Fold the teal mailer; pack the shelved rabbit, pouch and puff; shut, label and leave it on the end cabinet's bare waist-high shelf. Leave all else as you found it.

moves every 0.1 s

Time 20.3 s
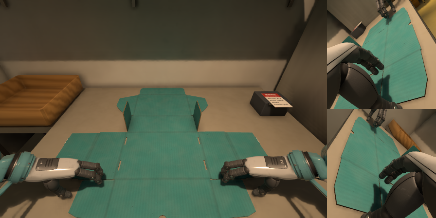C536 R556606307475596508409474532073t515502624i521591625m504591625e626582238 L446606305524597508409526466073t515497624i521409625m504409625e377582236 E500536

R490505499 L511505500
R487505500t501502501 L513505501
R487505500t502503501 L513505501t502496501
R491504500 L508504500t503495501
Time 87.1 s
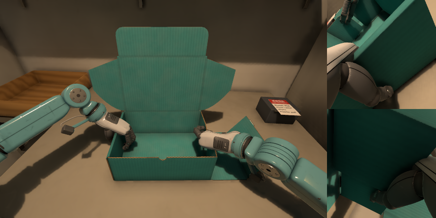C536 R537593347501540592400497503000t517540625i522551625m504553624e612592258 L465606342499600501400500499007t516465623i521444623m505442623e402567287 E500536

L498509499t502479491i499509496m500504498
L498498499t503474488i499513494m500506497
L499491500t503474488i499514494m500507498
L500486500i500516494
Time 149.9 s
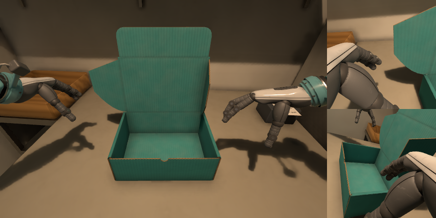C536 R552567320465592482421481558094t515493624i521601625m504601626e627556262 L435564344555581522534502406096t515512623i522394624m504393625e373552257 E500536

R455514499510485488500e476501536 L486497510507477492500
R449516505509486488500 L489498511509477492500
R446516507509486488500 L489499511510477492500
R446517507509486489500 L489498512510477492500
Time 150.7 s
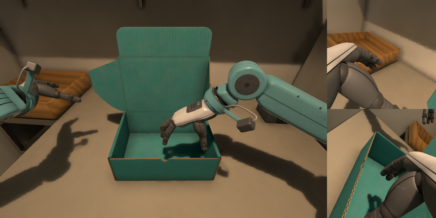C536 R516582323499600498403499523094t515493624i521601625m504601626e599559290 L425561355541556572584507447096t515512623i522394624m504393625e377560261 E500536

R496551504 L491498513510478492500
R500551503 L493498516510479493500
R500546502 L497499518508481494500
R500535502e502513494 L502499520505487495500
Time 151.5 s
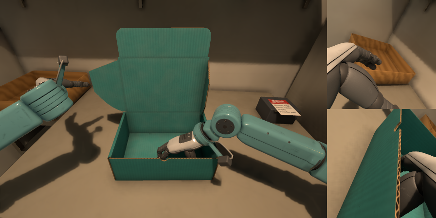C536 R513610326498600502402498520094t515491624i521601625m505599625e599571287 L422559369513537592599500486096t515512623i522394624m504393625e391568277 E500536

hold
R503516499m499503501
Rt501503501
Rm499504501
Rt501504502m499504502 L500500502
L500500503
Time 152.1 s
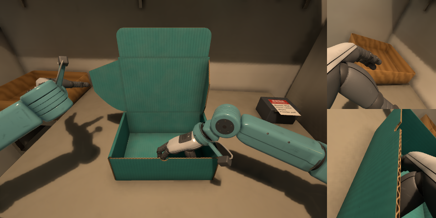C536 R513610326498600502402498520094t515491624i521601625m505599624e599571287 L422559369514537592599500485096t515512623i522394624m504393625e391568277 E500536

Rt501504501m498505502 L499500504500500499500
hold
Rt501504501m498505502
Rt502504501m498506502
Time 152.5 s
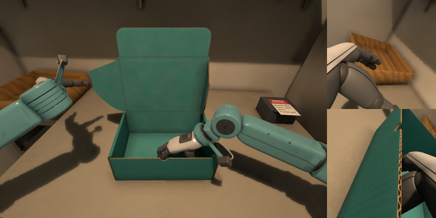C536 R513610326497600502402497520094t514492624i521601625m504600625e599571287 L422558369514537592599499485096t515512623i522394624m504393625e391568277 E500536

hold
L501501502
Rm498506501 L504501503
Rt502505501m498507501 L507501502
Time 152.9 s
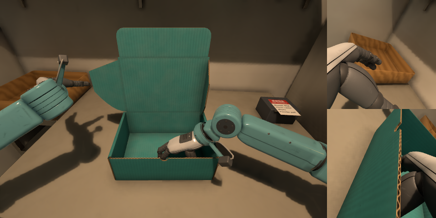C536 R513610326497600502402497520094t515492624i521601625m504600626e599571287 L423558369514537592599499485096t515512623i522394624m504393625e391568278 E500536

L509501499e503498504
L509501496
L507501493
Rt502505502 L506502491
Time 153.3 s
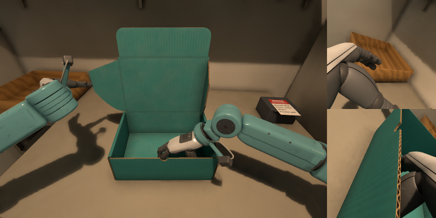C536 R513610326498600502402497520094t515492624i521601625m504600626e599571287 L426558367514537592599499485096t515512623i522394624m504393625e392568279 E500536

Rm498508500 L506502488
Rt503506502 L507502487
L510502486500501500500t499505498
Rm497509500 L513502486500503500500t498508497
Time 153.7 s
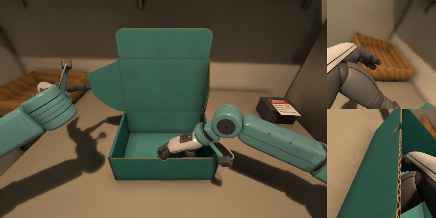C536 R514610326497600502402497520093t515492624i521601625m504600625e599571287 L428558361513537592599499486096t517506625i522394624m504393625e392569277 E500536

L516502487499507501500t498511496
L519502490499512501500t497516495e492497493
L520502495499516500500t497517495
Rm499509500 L519502498500517500500t497515495
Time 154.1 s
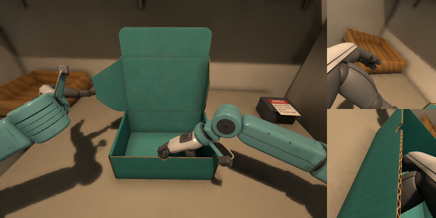C536 R514610326498600502402497520093t515493625i521601625m503600625e599571287 L436558355527537589596499471096t515511623i522394624m504393625e388568274 E500536

Rt503505501m500509500 L514502499500514500500
L509501499500509500500
L504500500500504500500t503502499
L501501501t502500500
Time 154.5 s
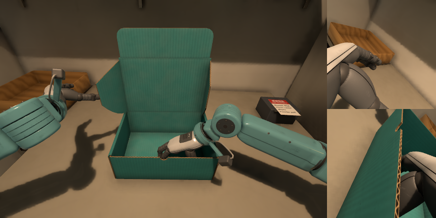C536 R514610326498600502402498520093t515493624i521601625m503601625e599571287 L440558354539537584591500458096t513517620i522394624m504393625e386568271 E500536

Rm500509501 Lt502498501
Rt502504501 L500501502t500497501
Lt503497501
Rm500509500 Lt502498501
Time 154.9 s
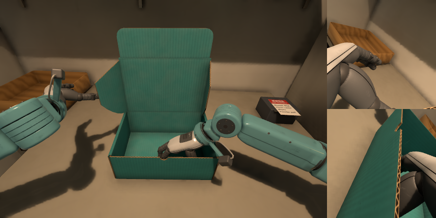C536 R514610326498600502402498521093t516493624i521601625m504601626e599571287 L440558354540537584591500457096t515512622i522394624m504393625e386568271 E500536

L500502502t502499500
L500503502t503499500
Lt504499500
Lt503499500
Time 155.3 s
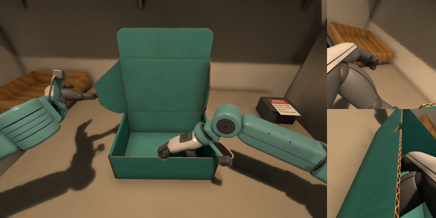C536 R514610326498600502402498521093t516493624i521601625m504601625e599571287 L441559354540537584591500457096t518509623i522394624m504393625e386568271 E500536

hold
Rt501504501 Lt501500500
Rm500510500
Lt499500499
L502501503499503500500t497489502i500509501m500505500
Rt501504501 L509501505499510500500t496490501
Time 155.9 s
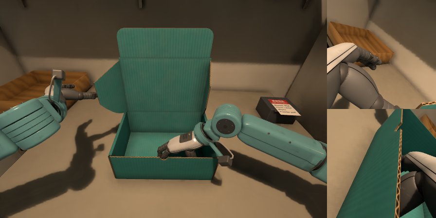C536 R514610326498600502402498521095t515492624i521601625m504604625e599571287 L441559354541537583590500456094t519505623i521396625m504394625e385568271 E500536

Rm501506500 L515501507500515500500t496491501i500507501m500505500
Rm501503500 L518502508500517500500i500506500m500505500
Rt501505501i500499500 L518502508500518500500t499496500i500506500m500505500e493493494
Rt500508502i500496501m500496501 L518501508500518500500t500496500m500505500
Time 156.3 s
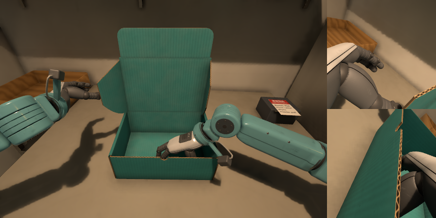C536 R514610326499600502402498521096t515492624i521600625m504609624e599571287 L449559356560537571577500436075t515494625i521407625m504401625e383567268 E500536

Rt500510502i500495501m500494501 L518501507500517500500t500496500i500505500m500505500
L519501507500518500500t500497500i500505500m500505500
L519501508500518500500t500497500i500505500m500505500
L520501510500519500500t501498500i500505500m500505500
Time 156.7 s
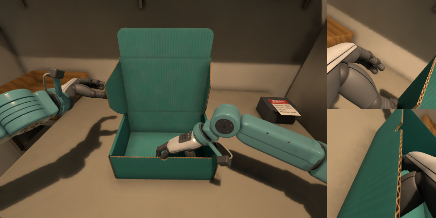C536 R513610326499600502402498521096t515491624i520599626m504608624e599571287 L457559358576537553557500418062t514487624i521413625m504408625e382565268 E500536

L522501511500520500500t501498500i500505500m500505500
Rt501509502i501497501 L522501512500520500500t501498500i500505500m500505500
L521501512500519500500t501497500i500505500m500505500
L520502511499519500500i500505500m500505500
